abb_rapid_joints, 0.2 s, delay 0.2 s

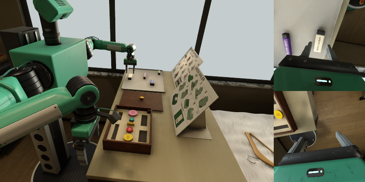R joints 104 82 -88 128 -79 101 -139, 405 -393 1033, 0 0 -100, 9 -100 0, 110. L joints 110 112 -113 119 -98 90 -76, 319 595 883, 0 0 -100, -99 -11 0, 50. Torso joints 586. Base. Camera 608 -749 1469, -14 86 -49, 98 19 4
T_ROB_R: MoveAbsJ [104.3,82.5,-88.0,128.0,-78.5,101.2,-138.5], vmax, fine, tool0;
T_ROB_R: g_MoveTo 109.7;
T_ROB_L: MoveAbsJ [110.2,112.0,-112.6,118.7,-98.4,90.2,-75.7], vmax, fine, tool0;
T_ROB_L: g_MoveTo 50.4;
Set_torso [585.7];
Set_base [0.0,0.0,0.0];

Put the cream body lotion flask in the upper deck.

T_ROB_L: MoveAbsJ [108.1,111.3,-115.9,117.5,-100.0,85.1,-76.0], vmax, fine, tool0;
